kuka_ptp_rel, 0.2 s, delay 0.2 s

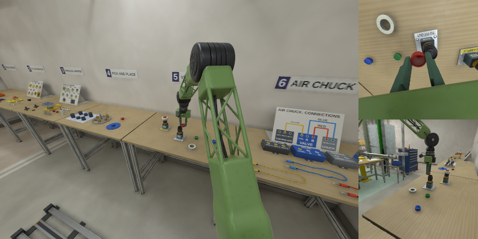R joints -7 34 93 0 53 -153, 870 96 139, 0 -1 -100, 34 94 -1, 32. Torso joints 529. Base. Camera 32 189 639, 88 -6 -46, -7 -100 0

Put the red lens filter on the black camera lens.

PTP_REL {A1 -0.26, A2 0.55, A3 -0.34, A4 -0.26, A5 -0.06, A6 -2.66}
GRIP(22.0)
